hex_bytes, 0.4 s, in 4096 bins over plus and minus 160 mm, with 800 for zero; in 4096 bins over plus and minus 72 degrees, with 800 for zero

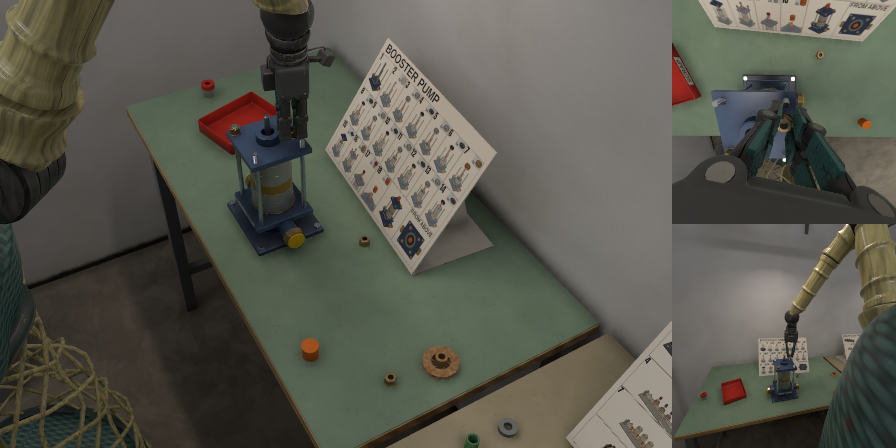R -79 843 1079, -1 100 -1, 22 -1 -98, 15. Base. Camera 1112, 0 71 70, 100 0 0

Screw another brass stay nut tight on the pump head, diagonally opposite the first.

7F97EF7F98037FD7F7E73800800800
